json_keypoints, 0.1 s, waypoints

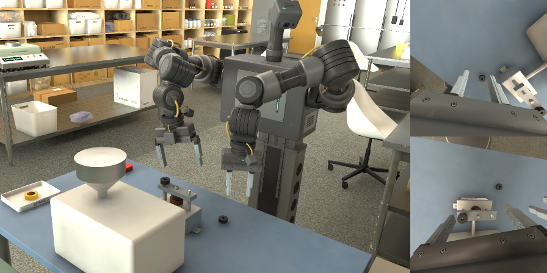R 584 -13 1029, -11 19 -98, -28 94 21, 110. L 571 186 996, 0 0 -100, 55 -84 0, 44. Base. Camera 1436 659 1516, -77 -53 -34, -58 81 5
{"right": {"points": [597.8, -36.1, 1145.9, 602.4, -74.4, 1015.0, 566.4, 47.4, 1042.6]}, "left": {"points": [570.8, 185.6, 1116.4, 588.2, 158.8, 996.4, 553.1, 212.6, 996.5]}, "base": [0.0, 0.0, 0.000]}

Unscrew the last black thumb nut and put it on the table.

{"right": {"points": [608.3, -39.8, 1157.8, 600.5, -91.4, 1031.7, 599.8, 37.9, 1045.9]}, "left": {"points": [570.4, 185.7, 1117.1, 588.0, 159.0, 997.1, 552.7, 212.7, 997.1]}}
